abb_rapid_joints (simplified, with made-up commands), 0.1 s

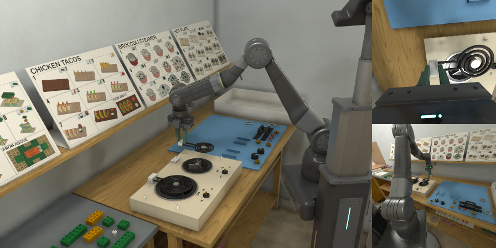R joints -80 46 66 0 68 110, 230 569 144, 0 0 -100, -51 -86 0, 21. Torso joints 454. Base. Camera -1192 588 830, 92 -3 -39, -4 -100 -3
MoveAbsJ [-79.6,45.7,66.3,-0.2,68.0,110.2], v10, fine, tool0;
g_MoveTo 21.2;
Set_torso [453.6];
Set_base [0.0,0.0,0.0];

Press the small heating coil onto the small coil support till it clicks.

MoveAbsJ [-82.2,47.3,63.3,0.1,69.4,112.6], v300, fine, tool0;
g_MoveTo 0.0;
